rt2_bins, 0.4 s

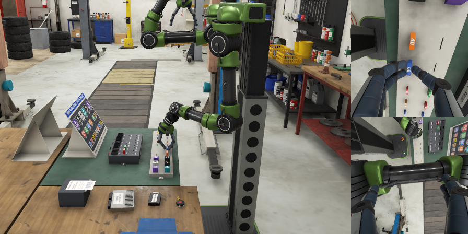R 258 -223 1500, 0 0 -100, 100 0 0, 126, tips 0 -75 146, 12 74 147, -12 74 147. L 349 18 825, -5 0 -100, 100 0 -5, 9, tips 0 13 146, 12 -13 147, -12 -13 147. Base. Camera 358 1816 1647, -3 -94 -33, -100 2 2

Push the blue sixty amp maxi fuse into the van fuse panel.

0 128 128 128 128 128 128 0 128 128 128 128 128 128 128 128 128 129 128 133 128 128 128 255 128 119 123 128 136 125 128 136 125 128 128 128
